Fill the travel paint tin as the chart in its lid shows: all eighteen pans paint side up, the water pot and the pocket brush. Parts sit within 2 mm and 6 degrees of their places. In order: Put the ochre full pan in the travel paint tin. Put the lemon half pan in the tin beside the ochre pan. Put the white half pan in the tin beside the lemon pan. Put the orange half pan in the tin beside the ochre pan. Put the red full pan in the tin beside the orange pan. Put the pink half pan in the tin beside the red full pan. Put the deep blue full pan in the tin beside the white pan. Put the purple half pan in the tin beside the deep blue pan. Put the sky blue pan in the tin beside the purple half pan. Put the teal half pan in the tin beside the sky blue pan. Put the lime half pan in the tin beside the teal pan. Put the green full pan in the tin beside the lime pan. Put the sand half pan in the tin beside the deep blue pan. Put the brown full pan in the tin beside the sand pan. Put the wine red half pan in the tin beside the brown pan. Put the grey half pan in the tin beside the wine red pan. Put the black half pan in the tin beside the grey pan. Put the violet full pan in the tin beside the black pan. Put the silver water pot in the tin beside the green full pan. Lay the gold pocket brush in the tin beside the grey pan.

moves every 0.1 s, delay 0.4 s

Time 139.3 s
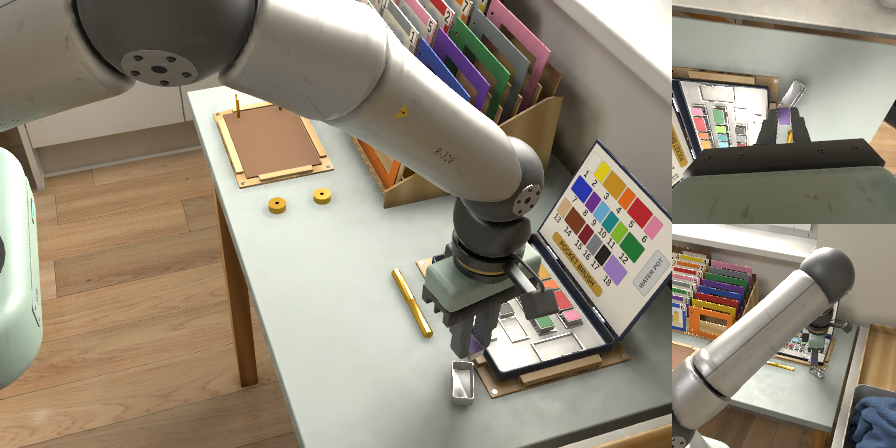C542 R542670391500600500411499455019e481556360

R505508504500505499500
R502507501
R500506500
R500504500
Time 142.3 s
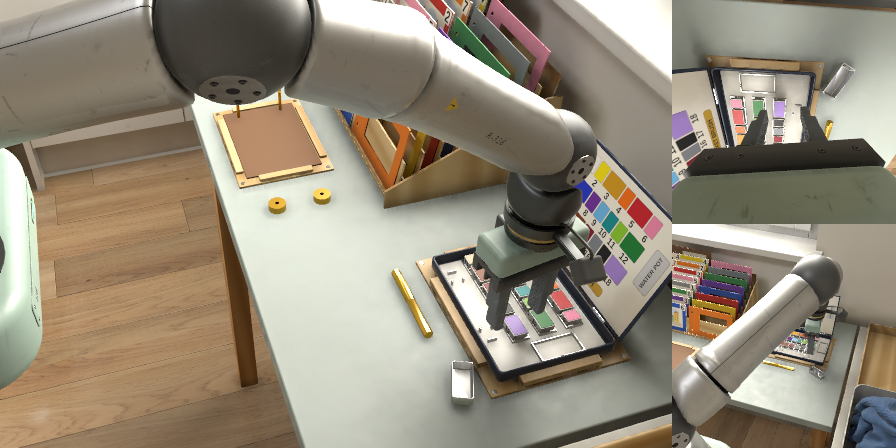C542 R552670398500600500413500451057e484561364

R488500488500482500500
R488500488500482500500
R488500488500482500500e492498483
R488500488500482500500
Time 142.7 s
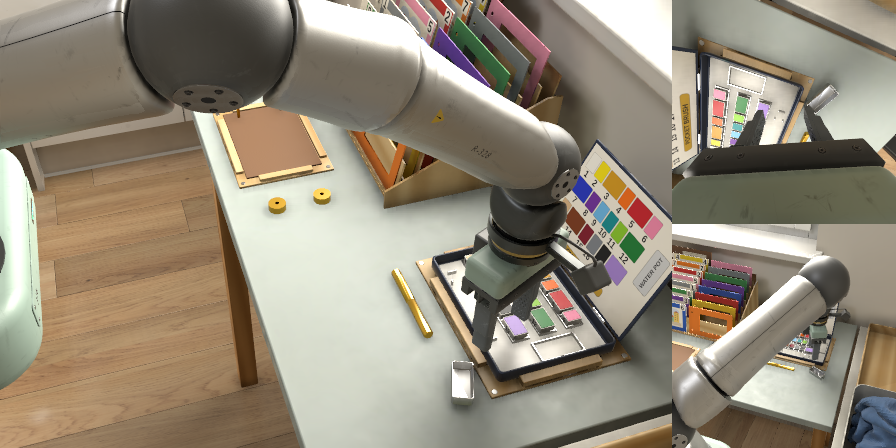C542 R546670392500600500430500429057e481558357

R489500488500482500500
R491501490500482500500
R492504492500483500500
R494507494500485500500
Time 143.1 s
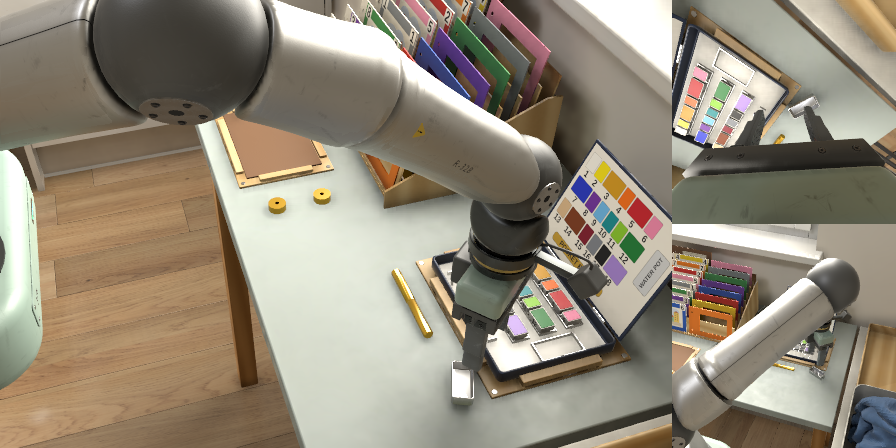C542 R541670387500600500452500412057e478557350

R497508497500488500500
R498508498500492500500
R499505499500496500500
hold
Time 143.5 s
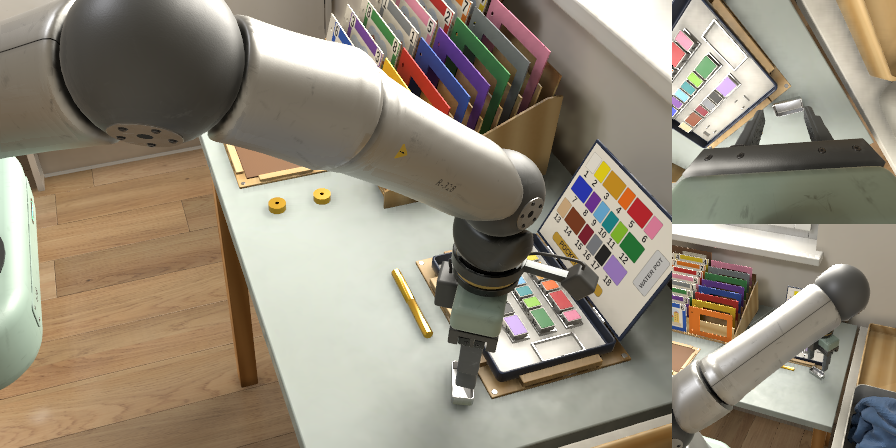C542 R537672383500600500480500402057e476557346

R500501500
hold
hold
hold
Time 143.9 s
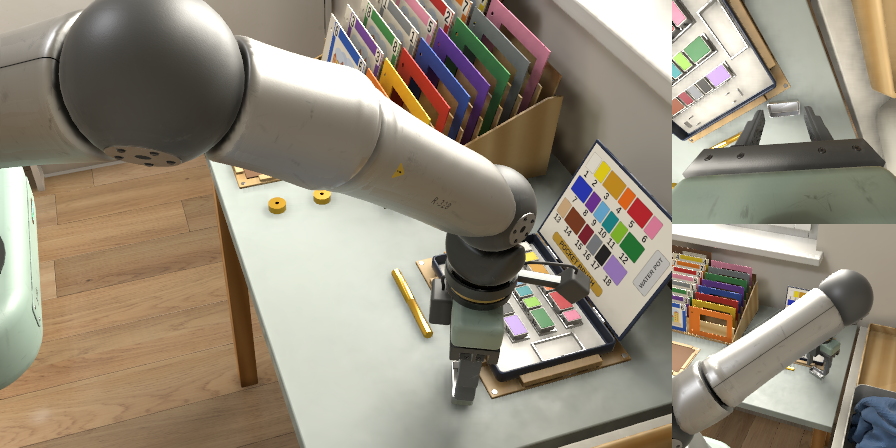C542 R536674382500600500487500401057e476558345

R500505500500499500500
R500510500
R500511500
R500509501
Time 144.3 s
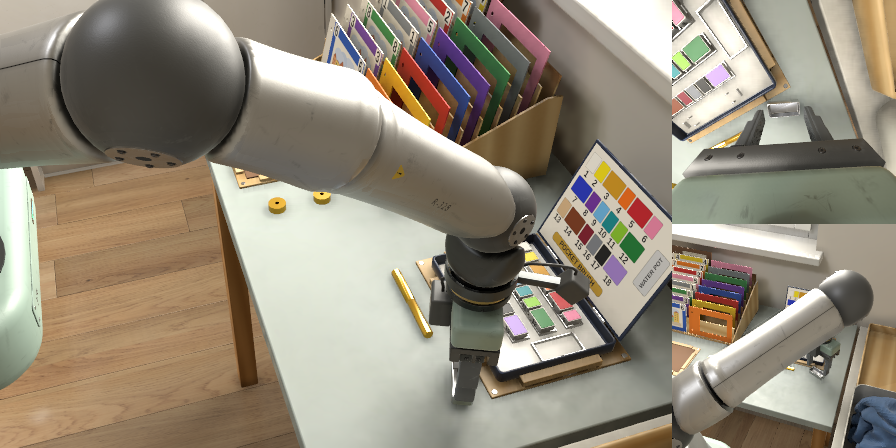C542 R536674382500600500487500401057e476559345

R500505500
R500503500
hold
R500500500500500500491
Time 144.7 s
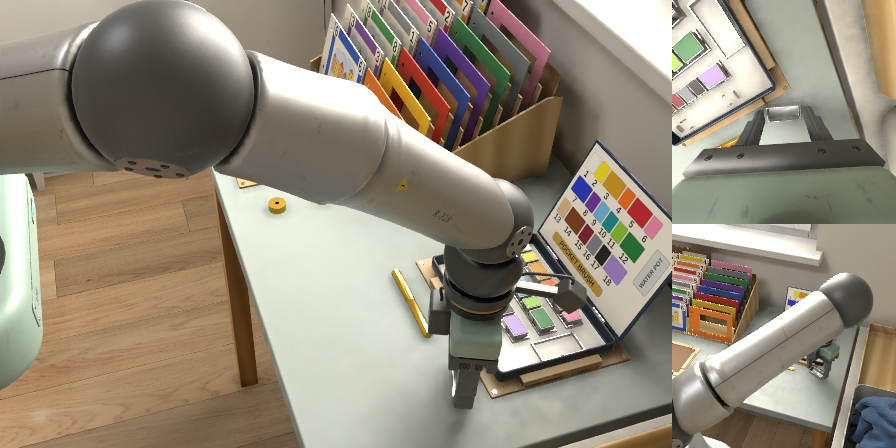C542 R536678382500600500488500401057e478561345

hold
R500500500
hold
R500500500500500500497
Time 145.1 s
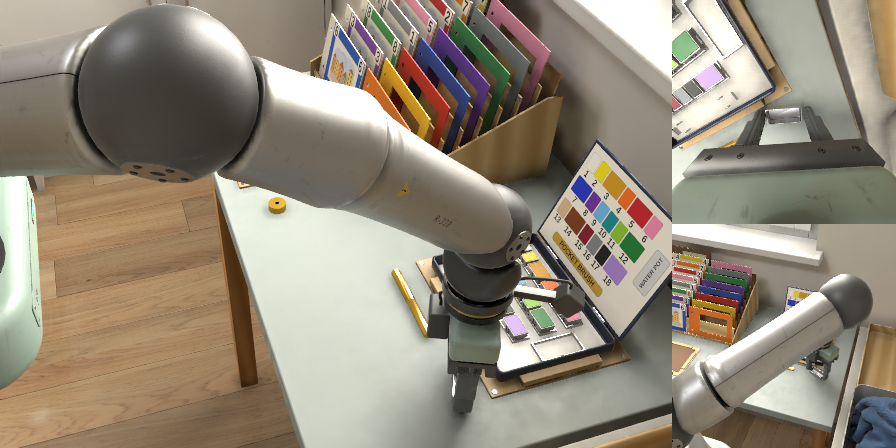C542 R536679382500600500488500401050e478562346

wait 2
R500493500500501500500
R501486500500503500500
R503481501500509499500
R507480503501515498500
R512485506501518498500
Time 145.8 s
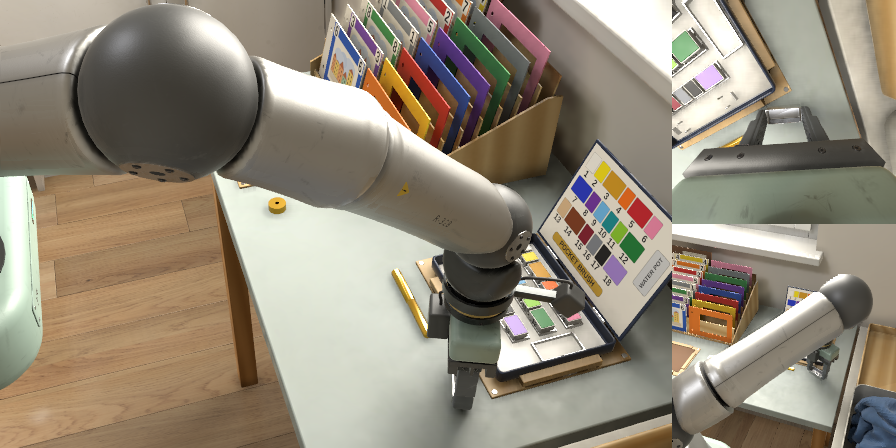C542 R536678382500600500488500401049e477561346

R517493507500518498500e505500510
R521498508500518498500e509505512
R522500509500518498500e510507514
R522500510500518498500
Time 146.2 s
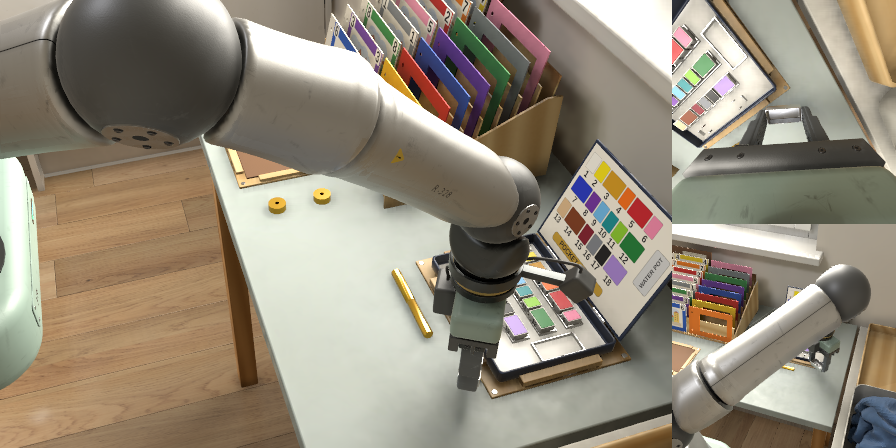C542 R539670383503600501468501405049e476556348

R522500510500518498500
R522499508499519497500
R521500508499519497500
R521500509499518498500
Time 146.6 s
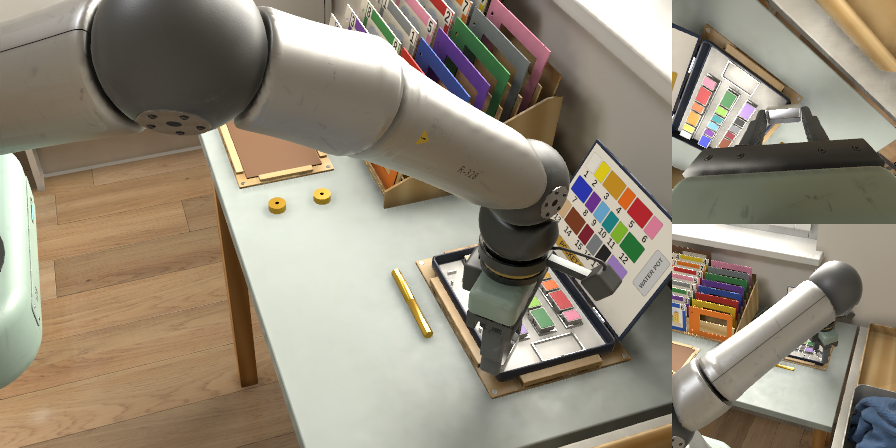C542 R549670387505600499444503417049e480559354

R521500508499518498500
R519500507499518498500
R515500506499518498500
R510502503498517498500
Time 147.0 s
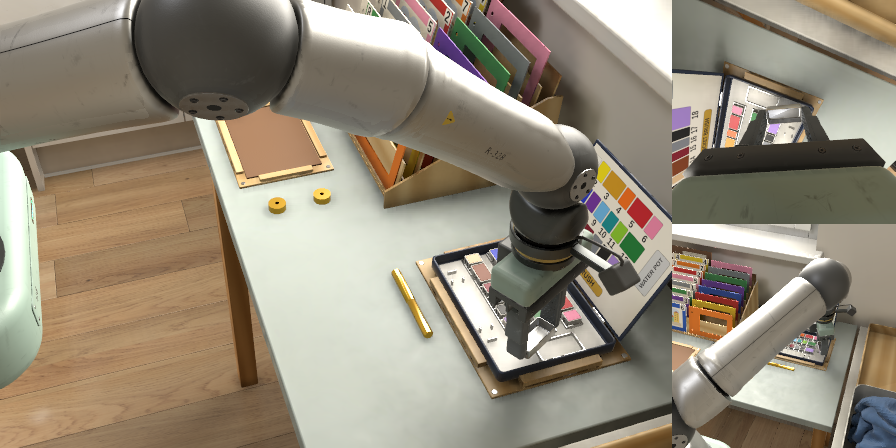C542 R558669391508600496423504437049e484562362

R506504502498515498500
R503506500499510499500
R500507500500505499500
R500506500
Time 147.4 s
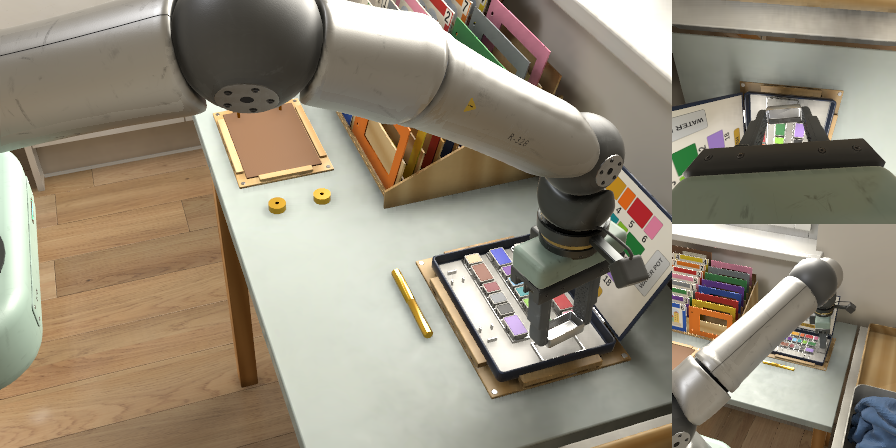C542 R565670394509599492409505460049e487565370

R500504500500500500500
R500502500
hold
hold
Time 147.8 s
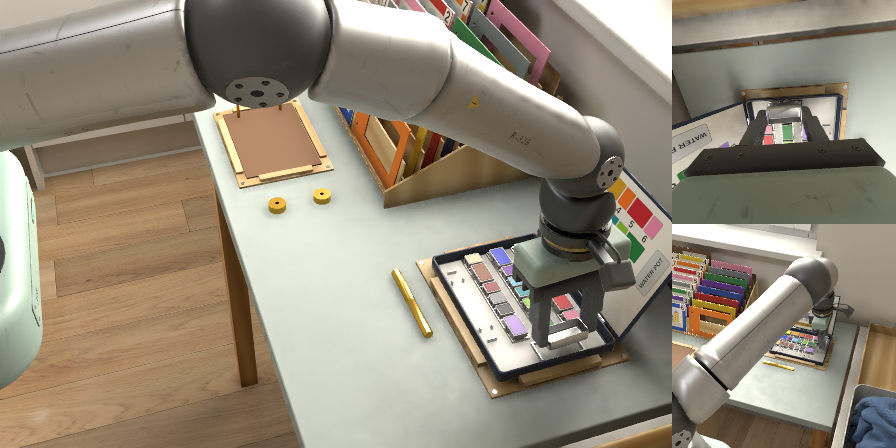C542 R566672394510599490405507469049e488566372

R500503500
R500505500
R500506500
R500504500
R498503501
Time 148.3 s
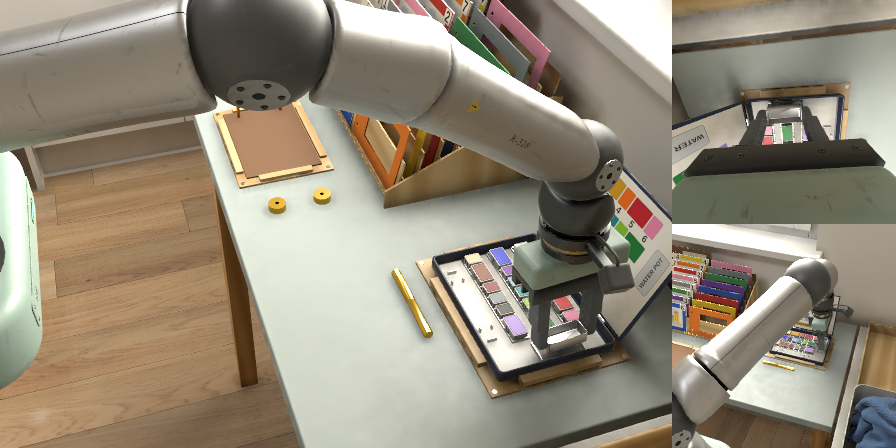C542 R566673394510599490405506469049e488567372

R497501501500500501500
R498501501503500504500
R500503500507500506500
R501504499507500506500
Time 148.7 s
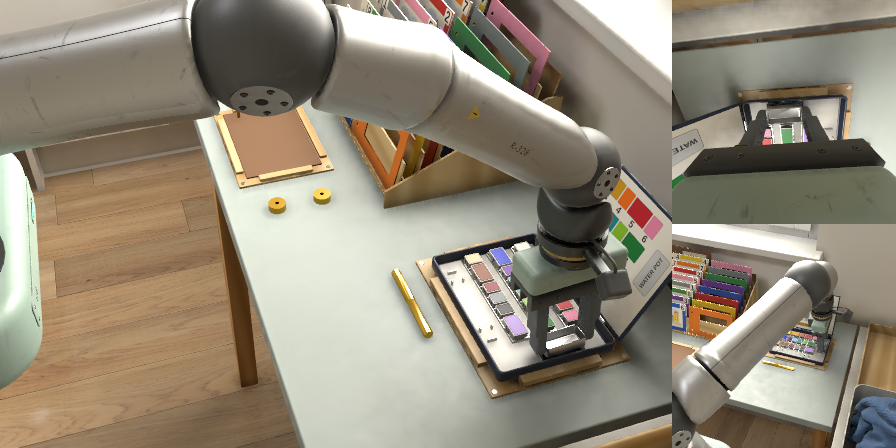C542 R565676394509599490405506469049e489568372

R501503499505500505500
R500502500503500503500
hold
R500500500
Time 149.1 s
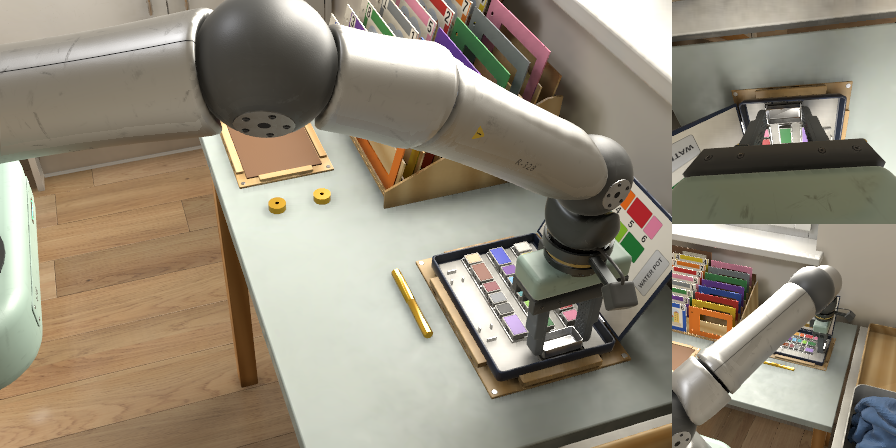C542 R565676394502600498405501469049e490573369

hold
R500500500500500500507
hold
hold
hold
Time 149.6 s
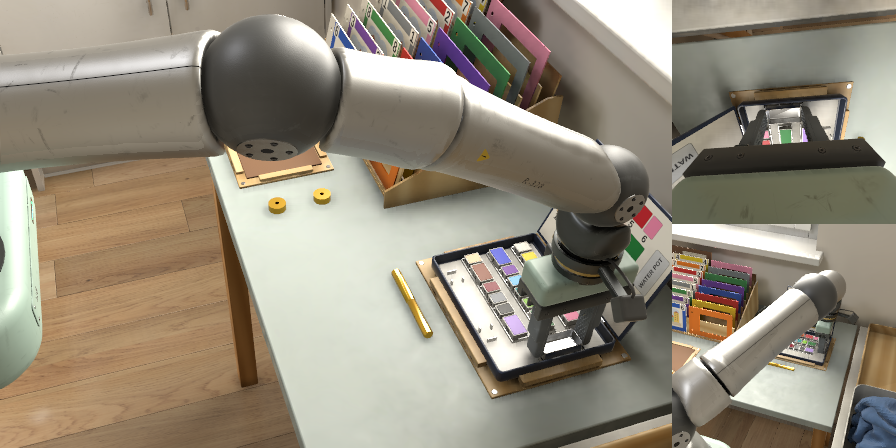C542 R565677394500600500405500469049e490575368

R500499500
R500494500
R499488501
R494485503
R487485506500500500466
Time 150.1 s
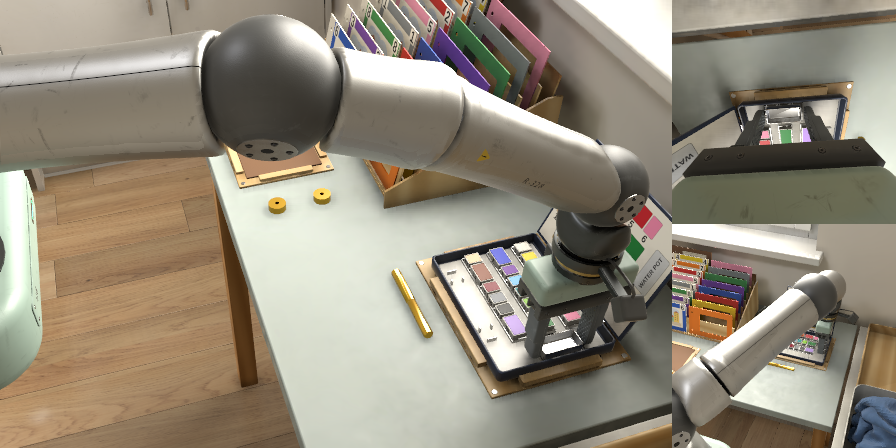C542 R565676394500600500405500469056e490575368

R475490511e491475496
R465496516e489473496
R456500520e488471500
R452500522e487469504
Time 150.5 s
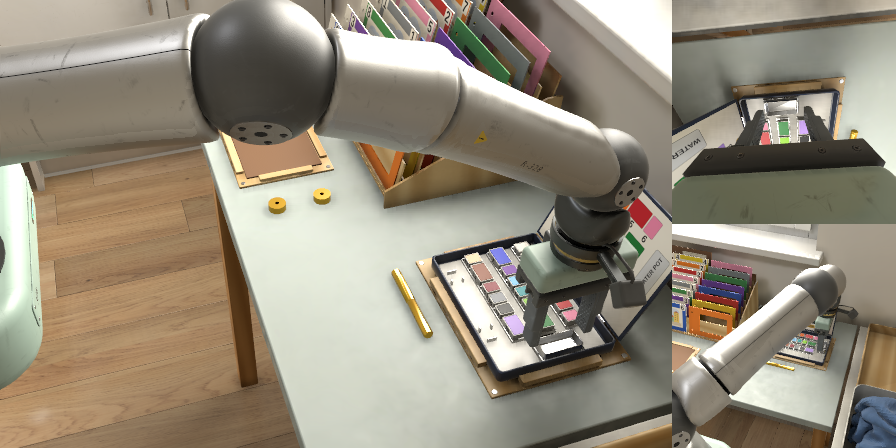C542 R562671395500600500405500469048e488568367

R452500522e487471508
R455501520e488475510
R462504518e492484510
R471508514e496491509
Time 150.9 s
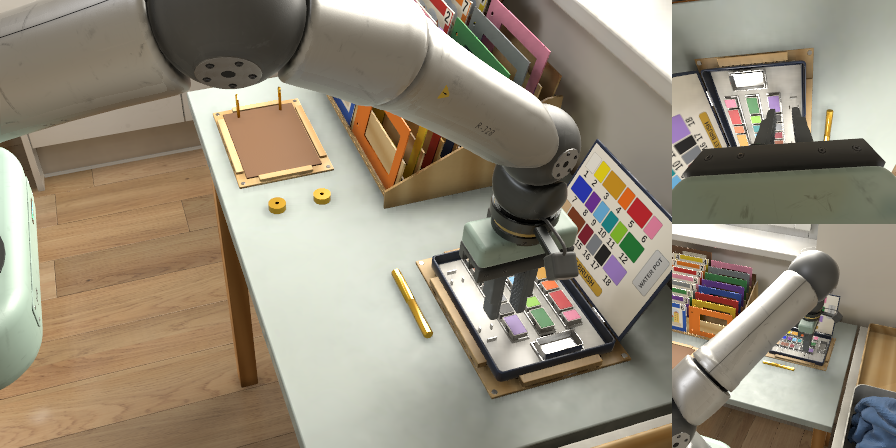C542 R544670404500600500405500469022e483555367

R482510508e500498507
R490509504e502501504
R496506503e502502502
R499504501e501502501
